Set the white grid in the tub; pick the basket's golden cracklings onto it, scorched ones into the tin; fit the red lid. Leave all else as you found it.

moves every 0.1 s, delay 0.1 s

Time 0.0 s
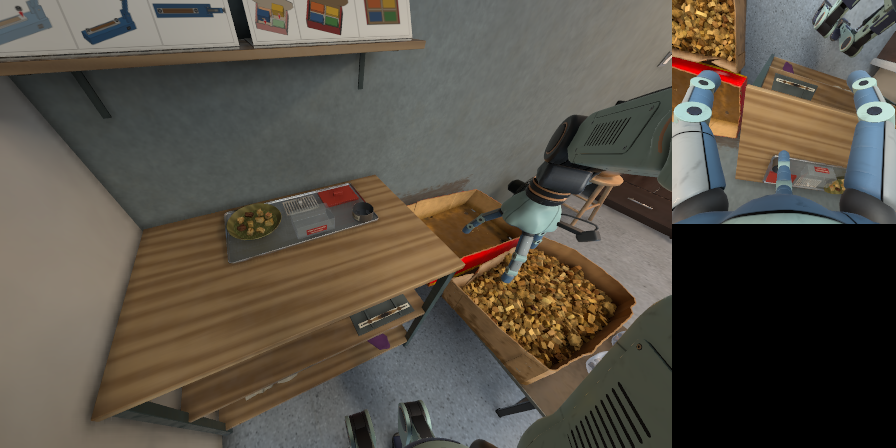C544 R597599334500600499401500484142t500418647i571541647m429541647e555510263

hold
R500498500
R500492500e500492500
R500485500e501484500
R500479501e501479499
R500474501e500479499
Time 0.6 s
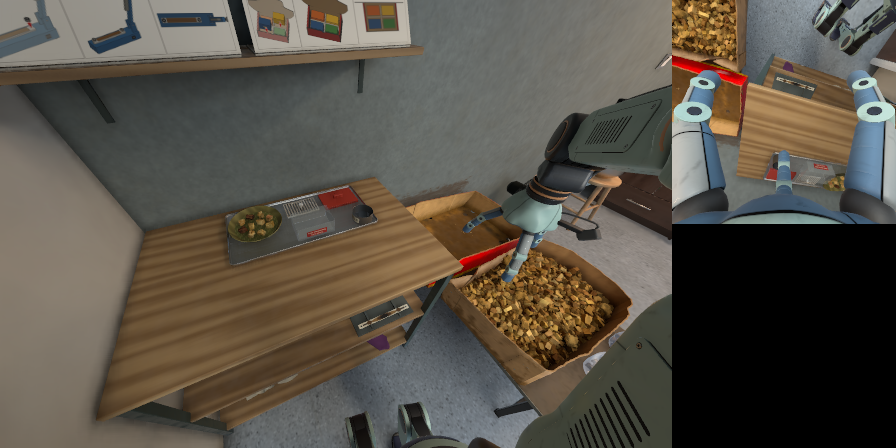C544 R597599334500600499401500484142t500418647i571541647m429541647e555511263

R500474501e500479498
R500478501e500479499
R500480500500500500500e501478500
R500480500e501477500
R500478501e501476500
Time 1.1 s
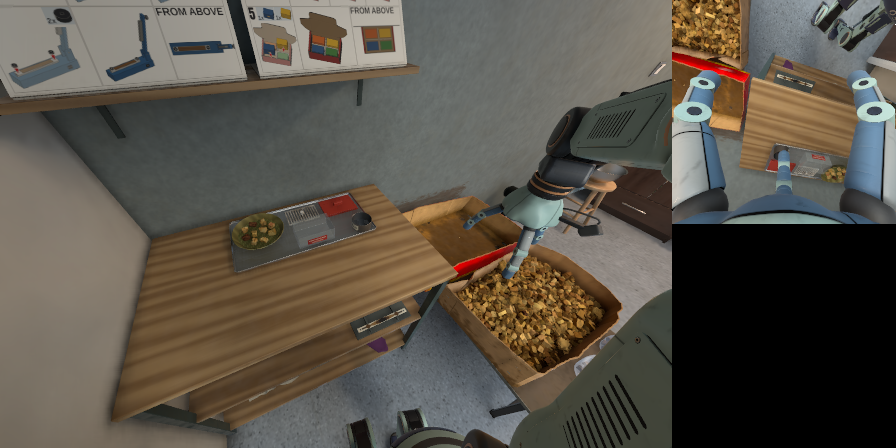C544 R597597335500600500401500484142t500418647i571541647m429541647e555511263

R500480501e501476500
R500482500e501476500
R500483500e502476500
R500488499e503477502
Re502486502
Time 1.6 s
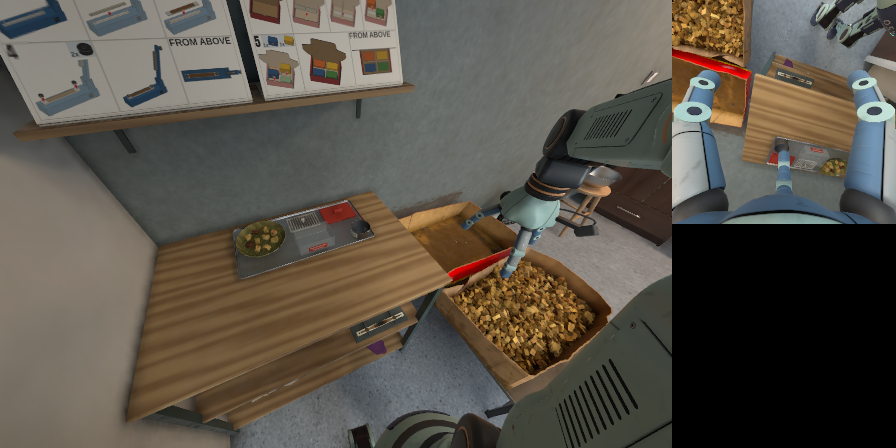C544 R597598336500600500401500484142t500418647i571541647m429541647e556510264

R500501499
hold
hold
hold
R500499503
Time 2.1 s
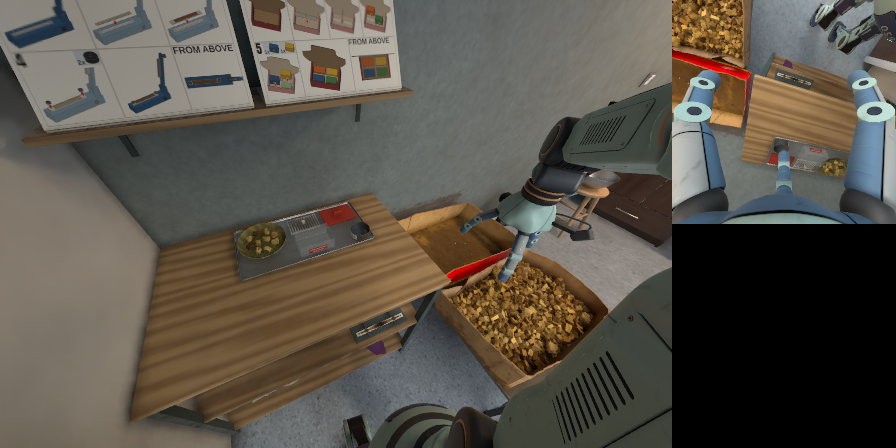C544 R597600336500600500401500484142t500418647i571541647m429541647e556509265

B504504506
B511511518
B519519531
B526526542
B529530547
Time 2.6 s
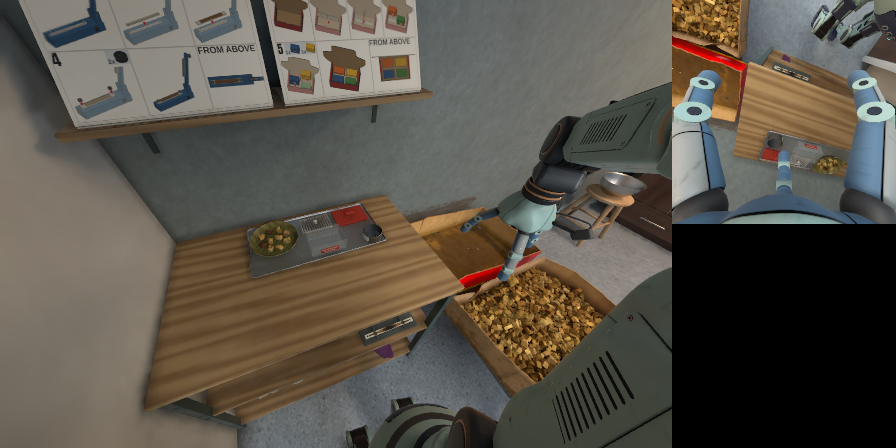C544 R597600336500600500401500484142t500418647i571541647m429541647e557509264

B528529547
B524525541
B518518530
B510510516
hold
